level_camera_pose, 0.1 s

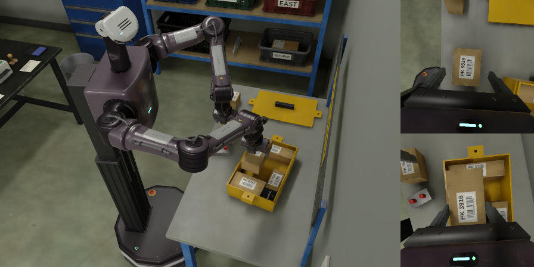R 162 1161 964, 16 94 30, 88 0 -47, 79. L 49 1207 1187, 13 94 32, 92 0 -38, 102. Base. Camera 1305, -5 73 68, 100 7 0
R540790491516594530588500453079 L512802547513594532592500462102 B500500500

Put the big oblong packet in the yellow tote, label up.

R540791491516594530588500453076
